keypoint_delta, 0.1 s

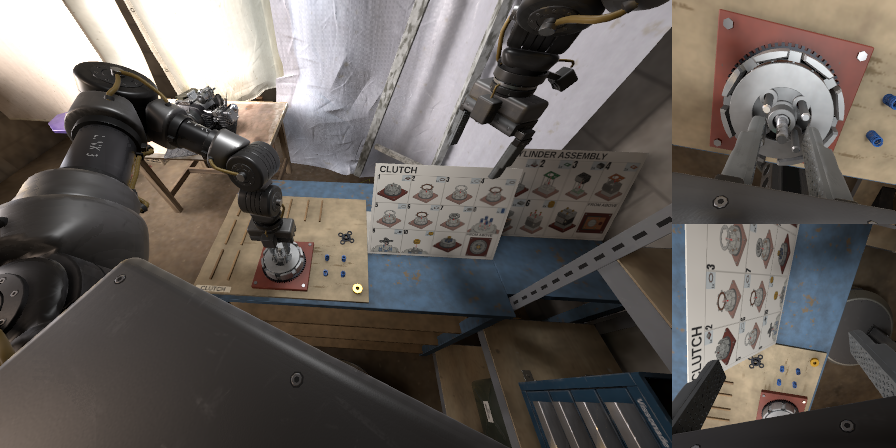R 280 271 392, 0 100 0, 36 0 -93, 110. L -164 562 345, 0 100 0, 100 0 -7, 34. Base. Head 24 52. Camera 673, 0 79 62, 100 0 0

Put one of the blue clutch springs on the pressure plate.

R500500500 L525473503494500506506500495 B500500500
